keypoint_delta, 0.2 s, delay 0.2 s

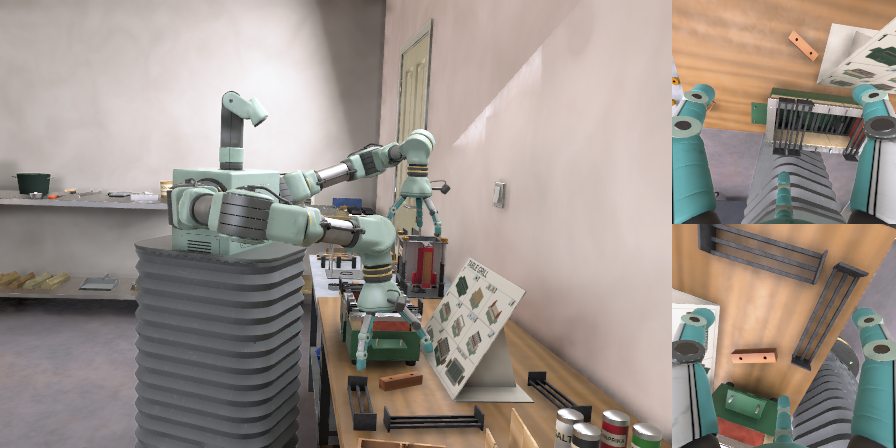R 119 403 1158, 15 99 -3, -98 15 14, 142, tips 0 -88 143, 76 43 144, -75 43 144. L 238 208 1686, 0 100 0, 66 0 -75, 142, tips 0 87 143, 76 -44 143, -76 -44 144. Base. Camera 517, 1 12 99, 100 -4 0

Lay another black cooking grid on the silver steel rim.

R498514468500502535496498481t500500500i500500500m500500500 L500500500t500500500i500500501m500500500 B500500500
